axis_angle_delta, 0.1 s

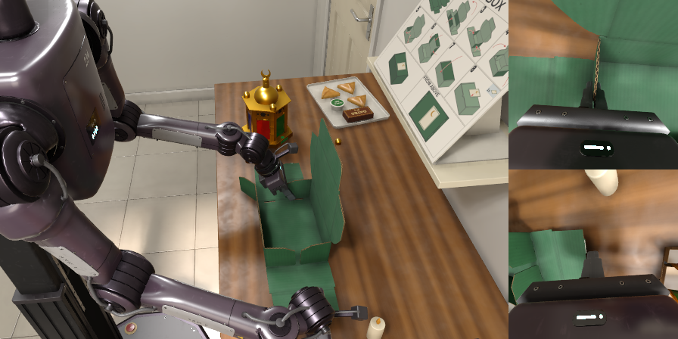R 534 -194 892, 20 34 -92, 1 -94 -35, 0. L 530 225 878, 49 -5 -87, 0 -100 6, 3. Base. Camera 382 -661 1796, 4 74 -67, 100 -8 -4

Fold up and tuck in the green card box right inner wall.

right position: 0.2 0.6 -1.0; rotation: -0.54 -0.52 -0.66 0.1; gripper: 0.0
left position: -0.2 0.0 -1.0; rotation: -0.94 0.35 0.00 2.8; gripper: 0.4
base: 0.0 0.0 0.0
